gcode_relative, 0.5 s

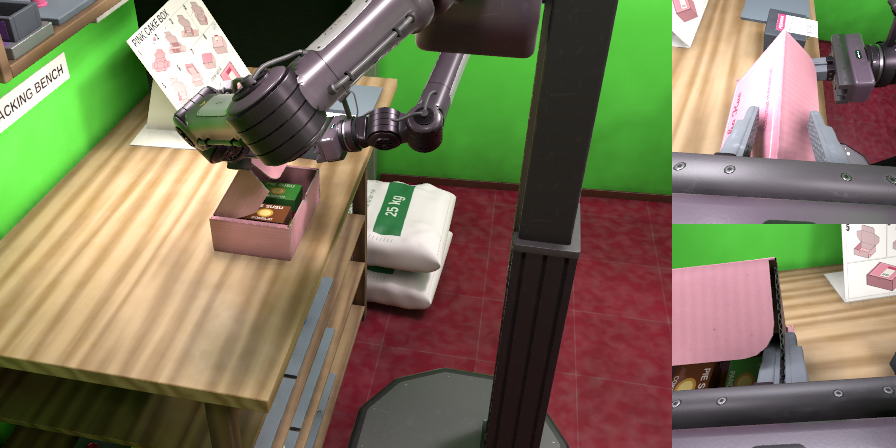R 407 -96 961, 96 0 -29, 0 -100 -1, 2. L 418 34 1025, -3 -83 -56, -100 -1 7, 49. Base. Camera -36 1183 1710, 21 -79 -57, -97 -25 -2

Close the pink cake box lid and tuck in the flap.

T1 G91 G1 X0.1 Y-0.4 Z0.1 A0.0 B0.0 C0.0 S18.2
T2 G91 G1 X0.4 Y-0.3 Z-0.3 A0.0 B0.0 C0.0 S49.3
